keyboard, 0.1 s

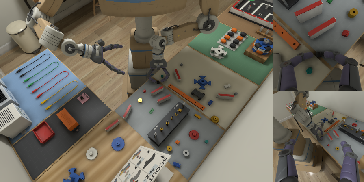R -125 626 563, 82 55 16, 8 16 -98, 126, tips 0 -74 146, 0 74 147. L 61 856 574, 0 88 -48, -100 0 0, 26, tips 0 22 130, 0 -21 131. Base. Camera 865, -7 85 52, 100 8 0

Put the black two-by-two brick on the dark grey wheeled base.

L> f1
